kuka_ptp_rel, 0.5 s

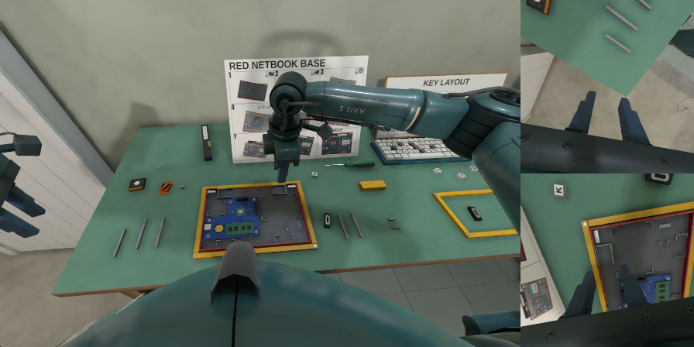R joints 84 29 -88 98 -95 89 -25, 458 -87 911, 0 1 -100, -100 -6 0, 35. L joints 99 90 -93 125 -86 96 -37, 324 385 972, 0 0 -100, -95 -32 0, 34. Torso joints 372. Base. Head -5 48. Camera 108 -7 1298, 67 -6 -74, -9 -100 0

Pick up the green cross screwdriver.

R: PTP_REL {A1 -1.25, A2 8.79, A3 2.13, A4 -1.16, A5 -0.73, A6 0.53, A7 40.54}
